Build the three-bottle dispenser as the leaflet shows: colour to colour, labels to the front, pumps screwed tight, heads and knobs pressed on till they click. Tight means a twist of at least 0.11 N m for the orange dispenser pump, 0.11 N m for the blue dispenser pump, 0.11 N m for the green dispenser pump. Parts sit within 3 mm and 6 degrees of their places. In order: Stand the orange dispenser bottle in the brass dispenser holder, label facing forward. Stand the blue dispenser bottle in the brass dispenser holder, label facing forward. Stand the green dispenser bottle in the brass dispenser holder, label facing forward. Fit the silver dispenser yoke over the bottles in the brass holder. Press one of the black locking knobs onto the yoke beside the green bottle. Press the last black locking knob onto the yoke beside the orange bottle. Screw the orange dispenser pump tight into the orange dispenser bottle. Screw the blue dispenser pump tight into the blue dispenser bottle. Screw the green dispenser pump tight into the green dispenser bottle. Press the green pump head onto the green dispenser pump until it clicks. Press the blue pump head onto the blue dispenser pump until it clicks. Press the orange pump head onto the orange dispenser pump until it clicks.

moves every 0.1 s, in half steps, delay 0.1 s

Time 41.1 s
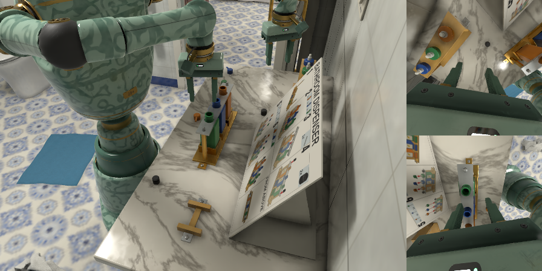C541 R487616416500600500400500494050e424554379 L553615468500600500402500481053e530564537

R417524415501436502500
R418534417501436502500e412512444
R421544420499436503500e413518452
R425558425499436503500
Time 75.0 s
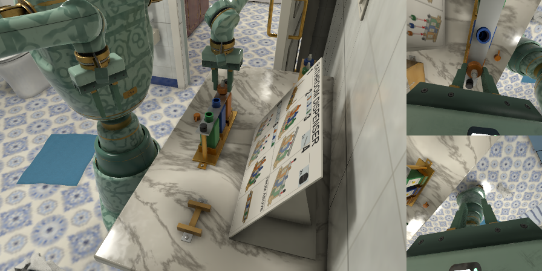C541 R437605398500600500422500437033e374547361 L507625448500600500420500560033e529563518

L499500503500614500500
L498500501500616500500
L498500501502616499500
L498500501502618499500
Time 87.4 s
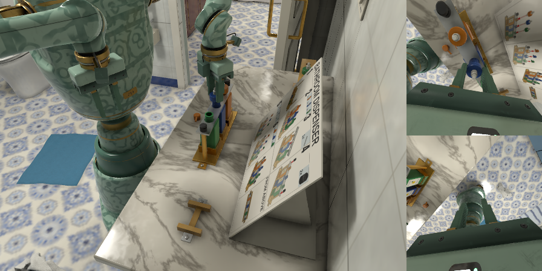C541 R437605398500600500422500437033e375547361 L501622432500600501551500414032e515535496

L504510505
L503510501
L500508500
L498504501
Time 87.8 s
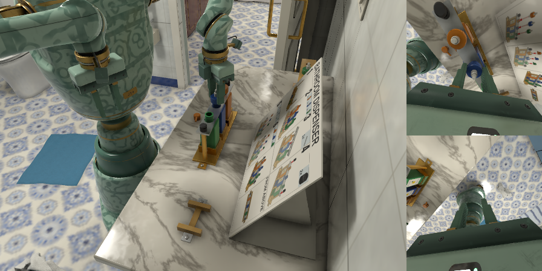C541 R437605398500600500422500437033e374547361 L502624432500600500551500414032e515536495

L498500501
hold
hold
hold
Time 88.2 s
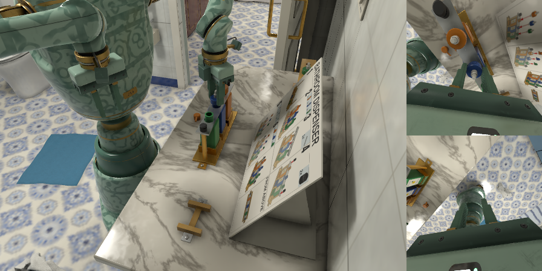C541 R437605398500600500422500437033e374547361 L502624432500600500551500414032e515536495

L500500500500548500500
L500500500500596500500
L500502500502616499500
L500502500502616499500
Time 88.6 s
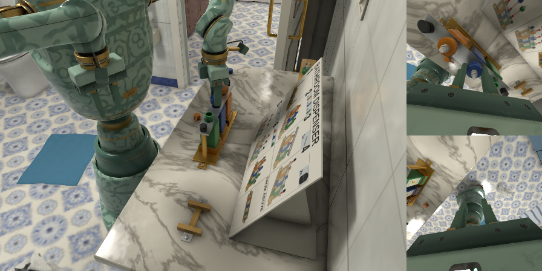C541 R437605398500600500422500437033e374547361 L502624432500600500496501400032e519542497

L500502500500614500500
L501502502500614500500
L501502502502616499500
L500502500502616499500
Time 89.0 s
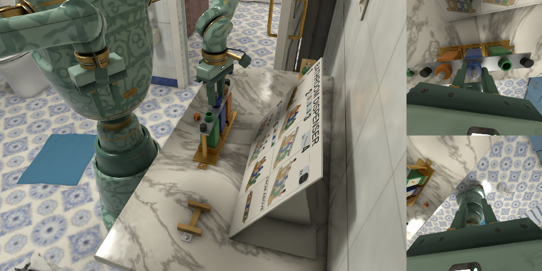C541 R437605398500600500422500437033e374547361 L502624432500600500415500447032e522551499

L498502501501616497500
L499502503500614500500
L501502502502616499500
L501502502502616499500
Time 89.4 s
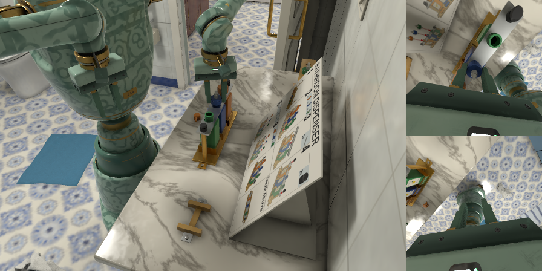C541 R437605398500600500422500437033e374547361 L502624432500600499405500530032e524559501

L501502502502616499500
L499502503502616499500
L499502503501614497500
L499502503501616497500
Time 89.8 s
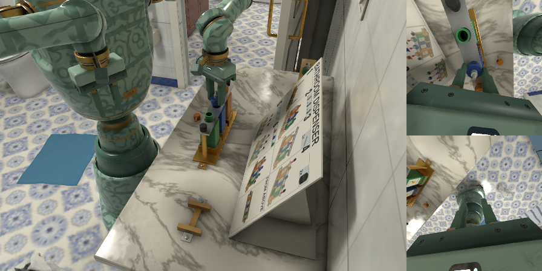C541 R437605398500600500422500437033e374547361 L502624432500600499451501587032e525566501

L501502502502616499500
L501502502502614499500
L501502502502614499500
L501502502502616499500
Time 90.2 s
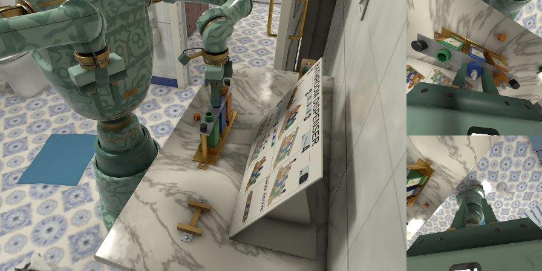C541 R437605398500600500422500437033e374547361 L502625432499600499535501594032e525573501

L501502502502616499500
L498502501502616499500
L498502501502614499500
L499502503502616499500
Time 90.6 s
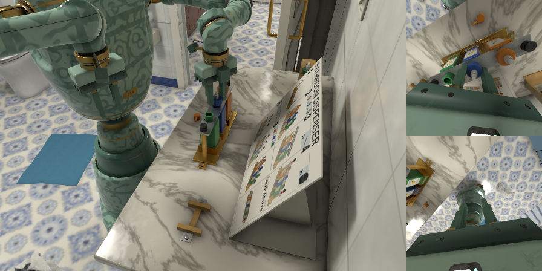C541 R437605398500600500422500437033e374547361 L502625432499600500594501534032e523580500

L501502502502616499500e489540494
L500502500502618499500
L500502500502616499500
L498502501502614499500
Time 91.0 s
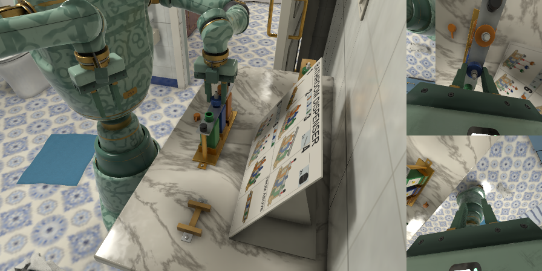C541 R437605398500600500422500437033e374547361 L502625432499600501587501451032e521588499

L498502501502618499500e482540492
L498502501500608500500
L498502501500568500500
hold
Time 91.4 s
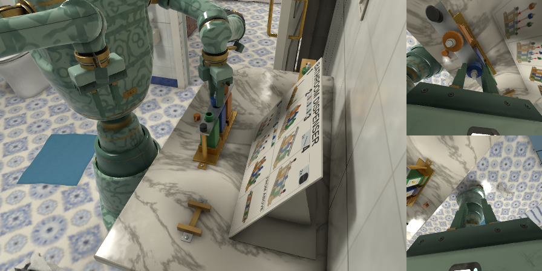C541 R437605398500600500422500437033e374547361 L502625432500600500533500406032e518594498

hold
hold
L500500500500500500500
hold
hold
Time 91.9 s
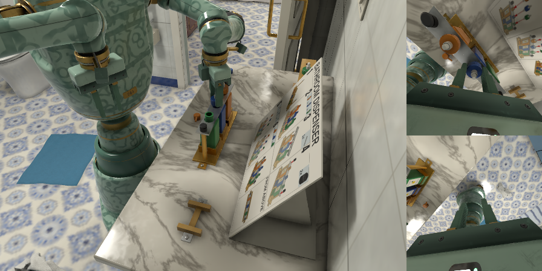C541 R437605398500600500422500437033e374547361 L502625432500600500531500405032e518595498

hold
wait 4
L500500500500500500512
hold
hold
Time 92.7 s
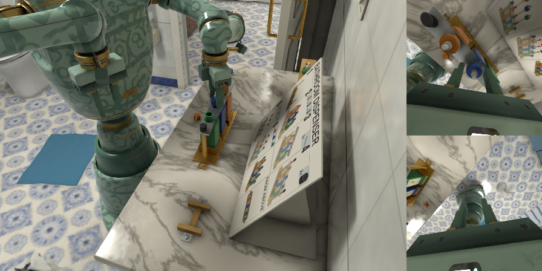C541 R437605398500600500422500437033e374547361 L502625432500600501531501405044e518595498

hold
L499498503500490500500
L499500503499446498500
L499500503499404498500
L498500501498386501500
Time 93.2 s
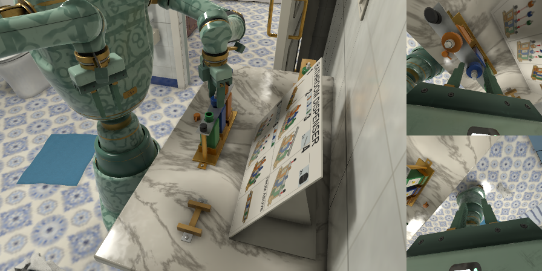C541 R437605398500600500422500437033e374547361 L502625432501600501555500417044e520591499

L498498501498384501500e513470505
L500498500498386501500
L498498501498384501500
L498498501498384501500
